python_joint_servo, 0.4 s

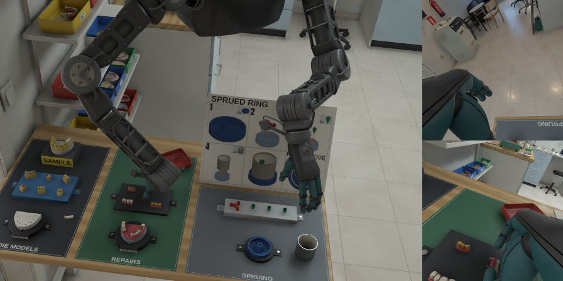R joints 19 63 -73 94 83 -76 -112, 175 -376 924, -18 -26 -95, -81 59 -1, 20, tips 16 23 106, 17 72 107, 6 44 73, -10 40 65. L joints 44 -3 -59 78 8 -79 55, 561 -128 1164, -1 -5 -100, -99 11 0, 96, tips 15 12 123, 21 -106 124, 4 -106 125, -13 -107 122. Torso joints 648. Camera 1199 -797 2053, -65 41 -63, 49 87 6
right.servo_j([0.339, 1.094, -1.282, 1.637, 1.443, -1.320, -1.955])
right.gripper.move(0.020)
right.move_thumb(0.016, 0.023, 0.106)
right.move_index(0.017, 0.072, 0.107)
right.move_middle(0.006, 0.044, 0.073)
right.move_ring(-0.010, 0.040, 0.065)
left.servo_j([0.763, -0.060, -1.023, 1.361, 0.133, -1.385, 0.954])
left.gripper.move(0.096)
left.move_thumb(0.015, 0.012, 0.123)
left.move_index(0.021, -0.106, 0.124)
left.move_middle(0.004, -0.106, 0.125)
left.move_ring(-0.013, -0.107, 0.122)
torso.move(0.648)

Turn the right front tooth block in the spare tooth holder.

right.servo_j([0.333, 1.048, -1.286, 1.571, 1.439, -1.307, -1.984])
right.gripper.move(0.017)
right.move_index(0.017, 0.069, 0.107)
right.move_ring(-0.010, 0.040, 0.066)
